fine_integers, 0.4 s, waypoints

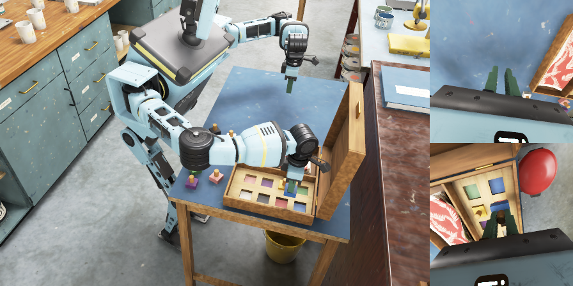R 613 -178 122, -1 0 -100, 26 -97 0, 16. L 415 277 177, 0 0 -100, 26 -97 0, 16. Base. Camera 782 -949 996, -38 63 -67, 86 51 0
61342,-17769,12162,-31119,-4114,177,1645,41481,27730,17722,-31120,-4063,-78,1626,0,0,0

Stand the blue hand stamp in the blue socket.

65298,-16530,9892,-31130,-3926,71,1068,41503,27736,17730,-31129,-4064,-70,1626,5,25,1
